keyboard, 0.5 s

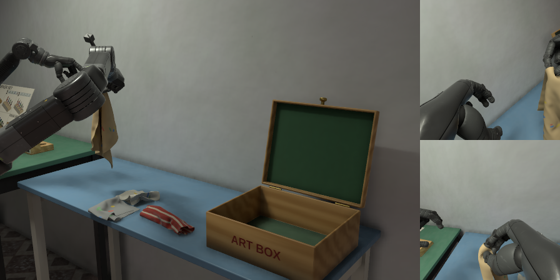R -382 204 1552, -57 67 48, 64 0 77, 0, tips 16 45 122, 23 56 125, 6 53 123, -10 43 56, -22 42 51. L -515 200 1690, 44 89 -8, -79 34 -50, 45, tips 15 -17 124, 24 -77 125, 6 -77 125, -10 -40 66, -21 -39 60. Base. Camera 615, 0 25 97, 100 1 0

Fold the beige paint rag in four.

-
